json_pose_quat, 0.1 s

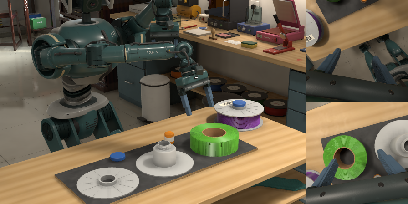R 668 -47 1038, 35 -1 -94, -22 -97 -7, 90. L 414 60 1165, 0 0 -100, -74 -67 -1, 72. Base. Camera 1687 -1369 1679, -64 68 -35, 73 68 -3
{"right": {"position": [0.668, -0.047, 1.038], "rotation": [0.017, -0.977, 0.117, -0.175], "gripper": 0.090}, "left": {"position": [0.414, 0.060, 1.165], "rotation": [0.002, -0.915, 0.404, -0.002], "gripper": 0.072}, "base": [0.000, 0.000, 0.000]}

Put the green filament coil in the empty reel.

{"right": {"position": [0.668, -0.047, 1.004], "gripper": 0.072}, "left": {"position": [0.424, 0.062, 1.159], "rotation": [0.001, -0.930, 0.368, -0.014]}}
